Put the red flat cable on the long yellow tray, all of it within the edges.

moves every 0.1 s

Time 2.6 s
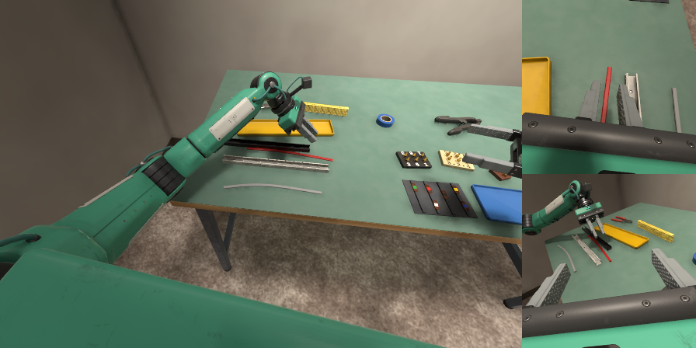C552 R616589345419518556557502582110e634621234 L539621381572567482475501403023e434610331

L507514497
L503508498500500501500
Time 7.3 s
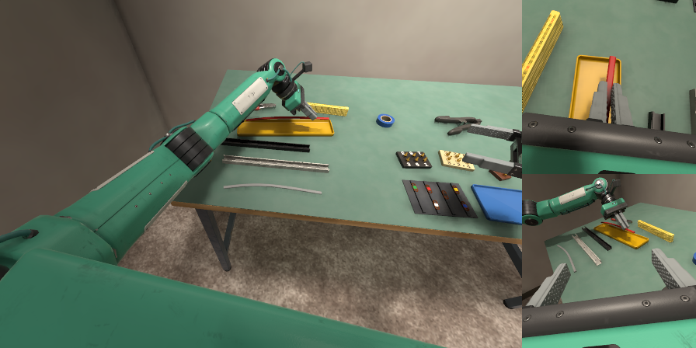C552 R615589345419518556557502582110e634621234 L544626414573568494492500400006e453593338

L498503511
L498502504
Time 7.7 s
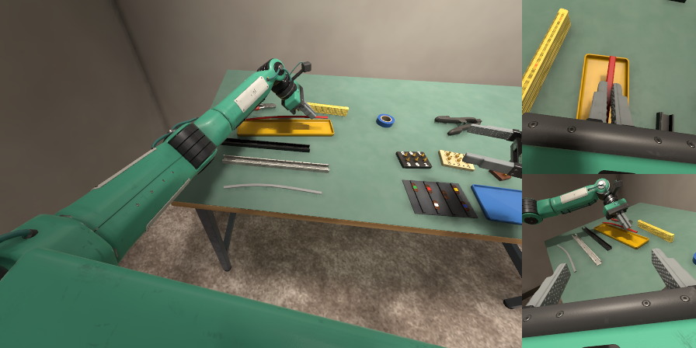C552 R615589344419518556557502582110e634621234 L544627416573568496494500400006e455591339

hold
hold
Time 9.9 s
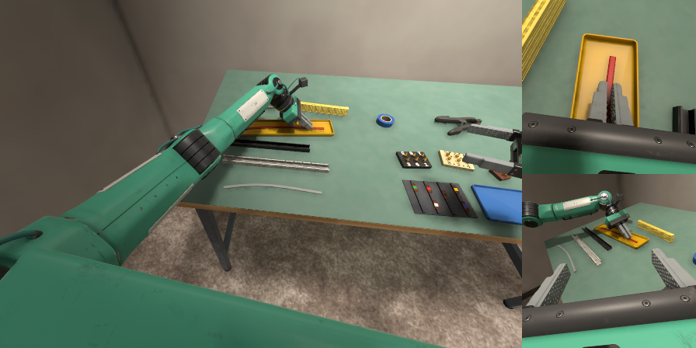C552 R615589345419518556557502582110e634621234 L543639416573568496494500400006e458594337

hold
hold
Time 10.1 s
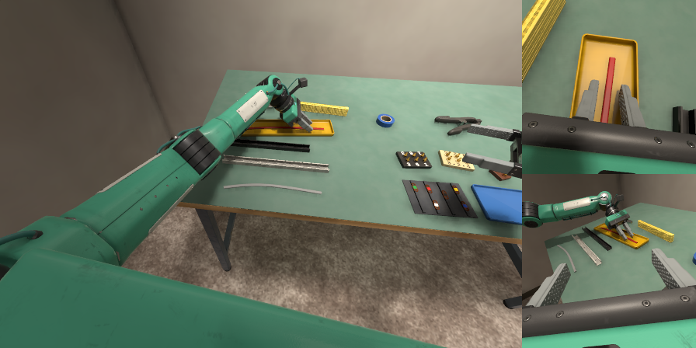C552 R615589345419518556557502582110e634621234 L544639416573568495494500400028e458594337

hold
L498497498
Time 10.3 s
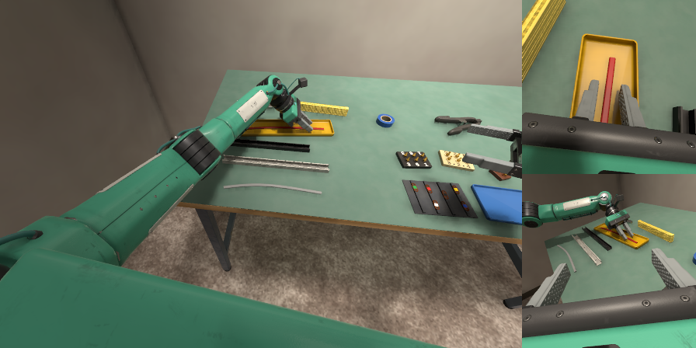C552 R615589345419518556557502582110e634621234 L544639416573568496494500400027e458594337

L498492498
L497486498500500500506
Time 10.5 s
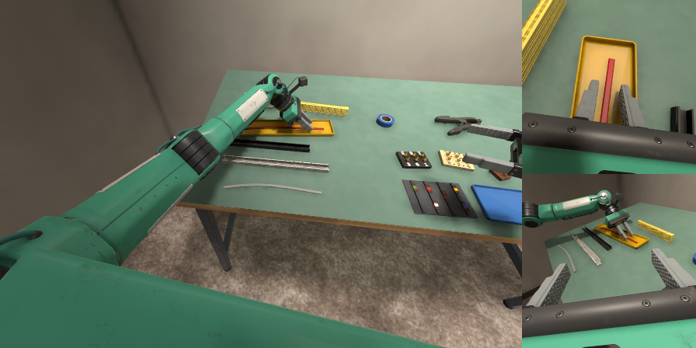C552 R615589345419518556557502582110e634621234 L543637416573568496494500400027e457594337

L495475499
L492465499500500500526
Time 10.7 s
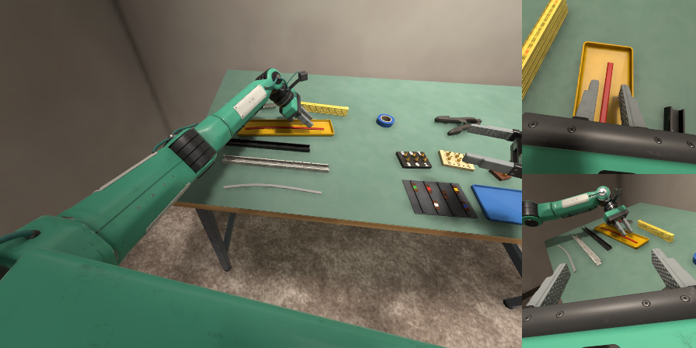C552 R615589344419518556557502582110e634621234 L542632416573568496494500400027e455594338

L486457499e488493505
L481456499500500500540
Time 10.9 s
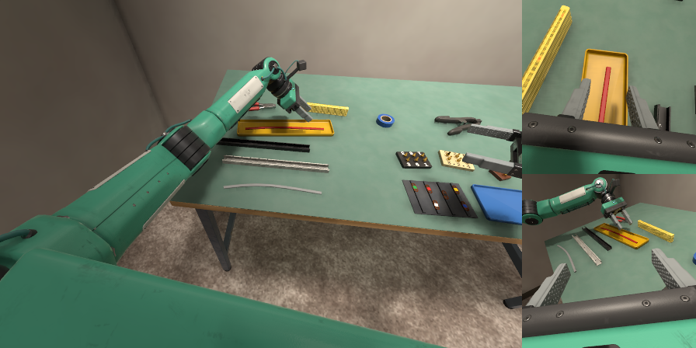C552 R615589344419518556557502582110e634621234 L540625416573568496494500400048e451593339

L478459499500500500521
L478465500
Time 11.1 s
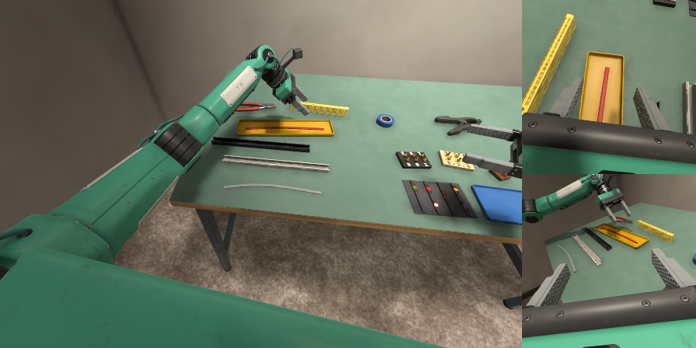C552 R616589345419518556557502582110e634621234 L535615416573568496494500400069e447592340

L482475500
L488484499
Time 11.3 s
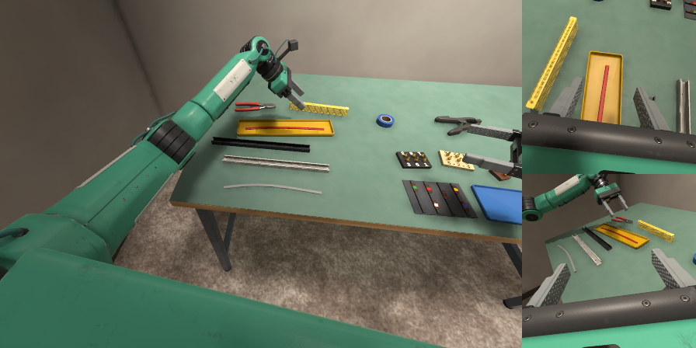C552 R616589345419518556557502582110e634621234 L532610416573568496494500400069e444590341

L494491499
hold
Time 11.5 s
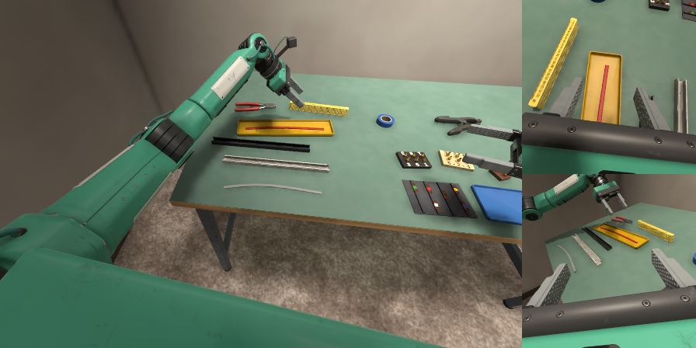C552 R616589345419518556557502582110e634621234 L531609416573568496494500400069e443590341

hold
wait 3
L499500499
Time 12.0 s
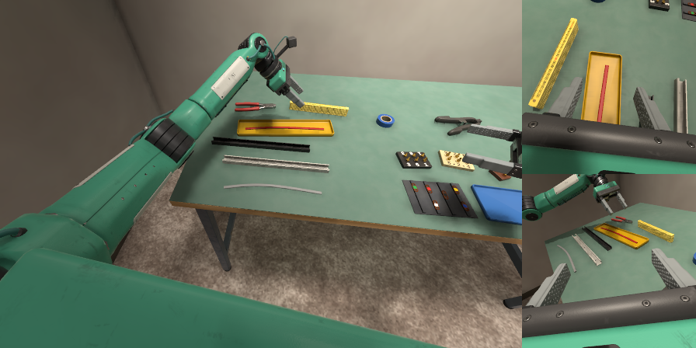C552 R616589345419518556557502582110e634621234 L531609416573568496494500400069e443589341

hold
hold
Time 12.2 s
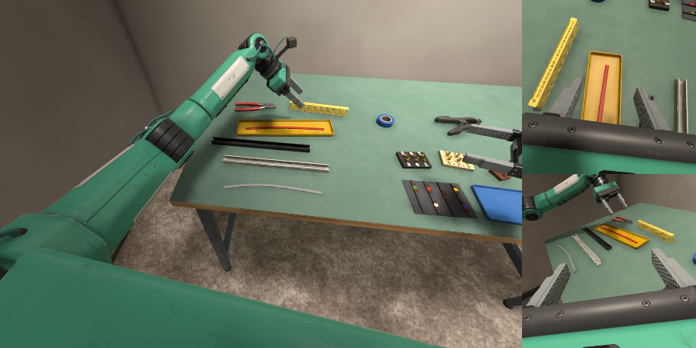C552 R616589345419518556557502582110e634621234 L531609416573568496494500400069e443590341

hold
hold
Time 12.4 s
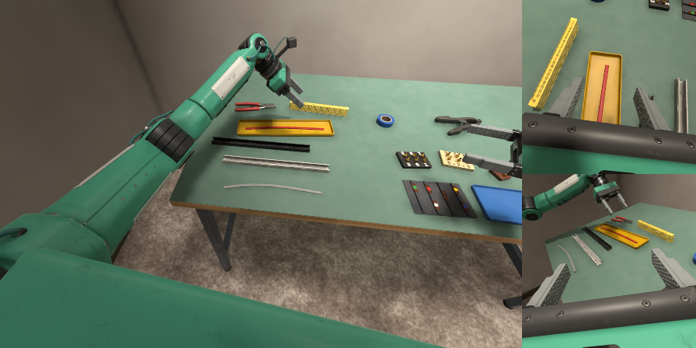C552 R616589344419518556557502582110e634621234 L531609416573568496494500400069e443590341

hold
hold
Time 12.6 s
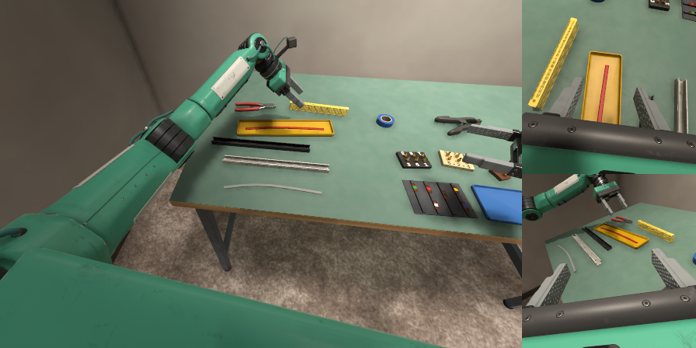C552 R616589344419518556557502582110e634621234 L531609416573568496494500400069e443590341

hold
hold
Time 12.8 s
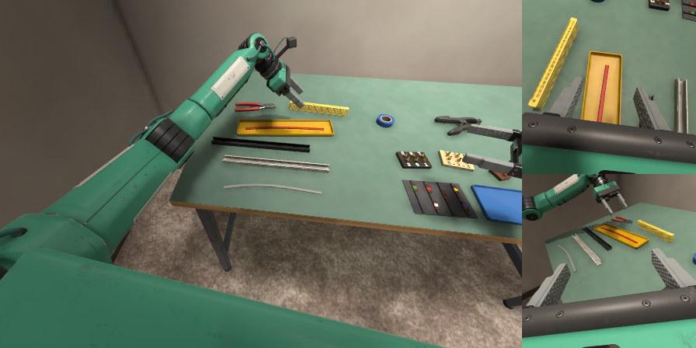C552 R616589344419518556557502582110e634621234 L531609416573568496494500400069e443590341

done
